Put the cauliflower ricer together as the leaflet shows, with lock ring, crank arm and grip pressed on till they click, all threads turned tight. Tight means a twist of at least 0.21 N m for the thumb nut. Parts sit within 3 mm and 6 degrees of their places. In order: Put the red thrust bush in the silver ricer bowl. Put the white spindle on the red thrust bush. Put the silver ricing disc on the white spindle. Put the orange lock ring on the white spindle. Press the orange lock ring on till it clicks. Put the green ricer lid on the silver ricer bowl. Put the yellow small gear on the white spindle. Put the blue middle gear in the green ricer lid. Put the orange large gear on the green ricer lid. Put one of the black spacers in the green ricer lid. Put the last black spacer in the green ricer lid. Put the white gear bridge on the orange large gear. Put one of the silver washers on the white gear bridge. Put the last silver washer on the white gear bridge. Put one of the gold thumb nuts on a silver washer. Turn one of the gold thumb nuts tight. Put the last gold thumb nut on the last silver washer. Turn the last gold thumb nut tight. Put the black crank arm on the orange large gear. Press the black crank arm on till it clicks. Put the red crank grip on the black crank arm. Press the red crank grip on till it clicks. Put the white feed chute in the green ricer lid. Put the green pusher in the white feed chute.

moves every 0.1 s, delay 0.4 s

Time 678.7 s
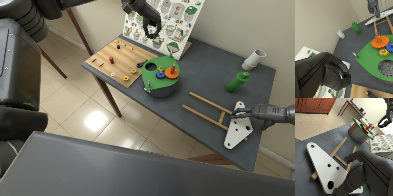C560 R593609286500600500416500554081t512489603i520590604m506589605r492534555l482533550e622554203 L505574370499600500401499488011t513473604i520450605m505450605r492465548l482465543e426531320 E510560

L515527492
L505522496
hold
hold
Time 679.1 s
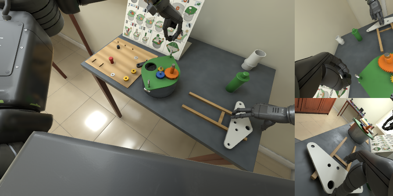C560 R593609286500600500416500554081t512489603i520590604m506589605r492534555l482533550e622554203 L523574363499600500401499490011t513473604i520450605m505450605r492465547l482465543e437528321 E510560

hold
hold
hold
L498504500
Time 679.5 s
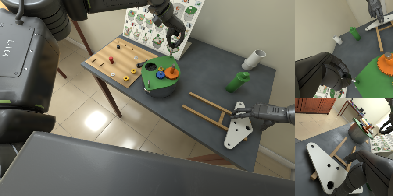C560 R593609286500600500416500554081t512489603i520590604m506589605r492534555l482533550e622554203 L526580362499600500400499491011t513473604i520450605m505450605r492465547l482465543e440531322 E510560

L497508500t499488497r499499499
L497511500
L498512500
L498514499e503505502
L499517499e503504501
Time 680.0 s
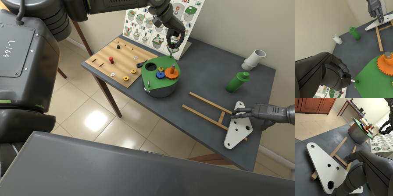C560 R593609286500600500416500554081t512489603i520590604m506589605r492534555l482533550e622554203 L526581362499600500400499491011t513473604i520450605m505450605r492465547l482465543e440531322 E510560

L499519499e503508502
L499521499e502510502
L499520499
L499517499
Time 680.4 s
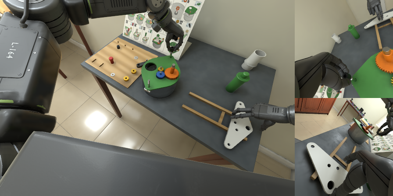C560 R593609286500600500416500554081t512489603i520590604m506589605r492534555l482533550e622554203 L525585362499600500400499491011t512473605i520450605m505450605r491464547l482465543e440533322 E510560

L499511499
hold
hold
hold
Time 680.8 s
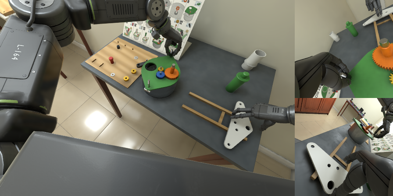C560 R593609286500600500416500554081t512489603i520590604m506589605r492534555l482533550e622554203 L525592362499600500400499491011t512473605i520450605m505450605r491464547l482465543e440536323 E510560

Lt501488496
hold
Lt501494498i500502499m500503499
Lt500500501i500501500m500501500
Lt500501500i500499500m500499500
Lt500501500i500498500m500498500
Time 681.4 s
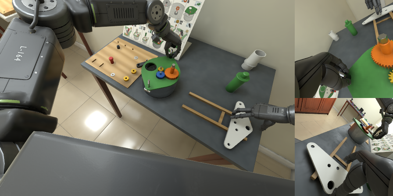C560 R593609286500600500416500554081t512489603i520590604m506589605r492534555l482533550e622554203 L525594362499600500400499491011t512473605i520450605m505450605r491464547l482465543e440537323 E510560

Lt500501500i500497500m500497500
Lt500502500i500497500m500497500
L499493499t500508500i500492501m500492500r500501503l500500502
L499482499l500501503
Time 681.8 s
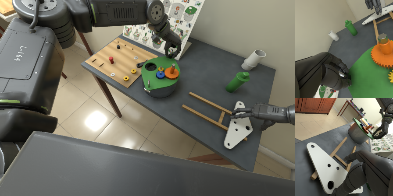C560 R593609286500600500416500554081t512489603i520590604m506589605r492534555l482533550e622554203 L525594362499600500400499491014t512475605i520449605m505449605r491464547l482465543e440537323 E510560

L496470501500499500500t501505500i500494500r500502506l501503504
L491461504500498500500r500500504l501501504
L480461511500495500500t501498500i500501500m501501500r500500503l500500503
L465468520500491500500r500500502l500500502e480485494
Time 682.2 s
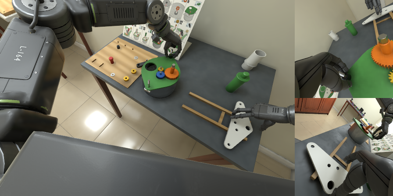C560 R593609286500600500416500554081t512489603i520590604m506589605r492534555l482533550e622554203 L525593362499600500400499491024t512480605i520443605m505443605r491465548l481465544e440537323 E510560

L452479529500488500500e475490494
L443489534500485500500r500500501l501500501e471494493
L440498536500484500500r500500501
L439503537500482500500
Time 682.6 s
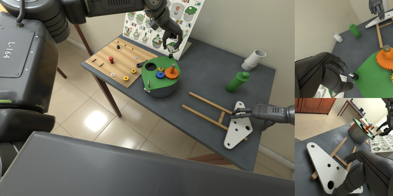C560 R593609286500600500416500554081t512489603i520590604m506589605r492534555l482533550e622554203 L522582364499600500401499487029t513482605i520440606m505440605r491465553l482467548e438533322 E510560

L439508538500481500500l500500501
L439511537500481500500r500501501e479508495
L439514537501481500500e482509496
L440517537501480500500e485511497
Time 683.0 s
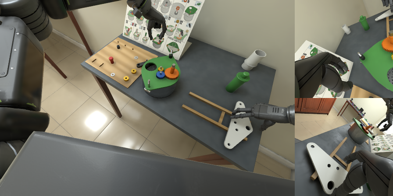C560 R593609286500600500416500554081t512489603i520590604m506589605r492534555l482533550e622554203 L505579375500600500404499472027t513481605i520441606m506441605r491466554l482467549e429530320 E510560

L441519536501480500500e488513498
L441522536501481500500e493515500
L442525535500482500500
L444529534500483500500
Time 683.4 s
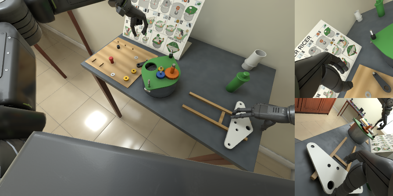C560 R593609286500600500416500554081t512489603i520590604m506589605r492534555l482533550e622554203 L486582387500600499412500452027t513481605i520441606m506441605r491466555l482467550e422533318 E510560

L449535531501484500500
L456541527501486500500
L467544519501489500500
L481542511
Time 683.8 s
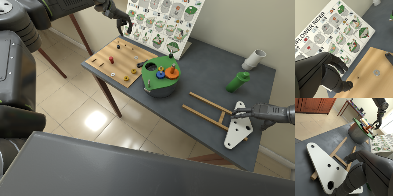C560 R593609286500600500416500554081t512489603i520590604m506589605r492534555l482533550e622554203 L468589399501600499424500435027t513481605i520441606m506441605r491466556l482467550e419537318 E510560

L491533504
hold
hold
hold
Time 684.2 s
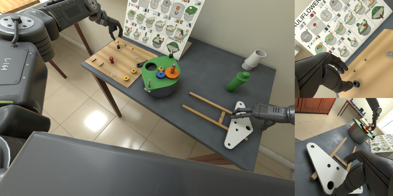C560 R593609286500600500416500554081t512489603i520590604m506589605r492534555l482533550e622554203 L455602408501600500434501425027t513481605i520441606m506441605r491467556l482467550e421546320 E510560

hold
L500500499
hold
hold
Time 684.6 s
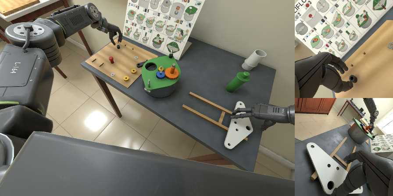C560 R593609286500600500416500554081t512489603i520590604m506589605r492534555l482533550e622554203 L453608408501600500436501424027t513481605i520441606m506441605r491467556l482467550e423552320 E510560

hold
hold
hold
L500499498
L501499498
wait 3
L498507497500500501500
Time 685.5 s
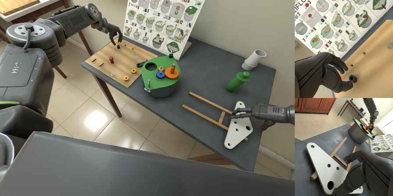C560 R593609286500600500416500554081t512489603i520590604m506589605r492534555l482533550e622554203 L453609409501600500435501424027t513481605i520441606m506441605r491467556l482467550e423552320 E510560

L497515496
L497520496
L498519497
L499513497
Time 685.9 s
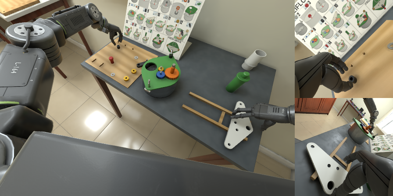C560 R593609286500600500416500554081t512489603i520590604m506589605r492534555l482533550e622554203 L454609408501600500435501424027t513481605i520441606m506441605r491467556l482467550e423552320 E510560

hold
L500502498
Lt500496500i500504500m500503500
Lt500493500i500506500m500505500
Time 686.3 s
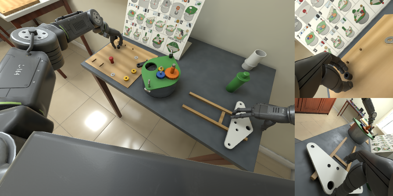C560 R593609286500600500416500554081t512489603i520590604m506589605r492534555l482533550e622554203 L453615408500600500435500424027t513481605i520441606m506441605r491467556l482467550e423554320 E510560

Li500506500m500506500
Lt500494500i500507500m500506500
Lt500494500i500507500m500506500
Lt500499499m500506499
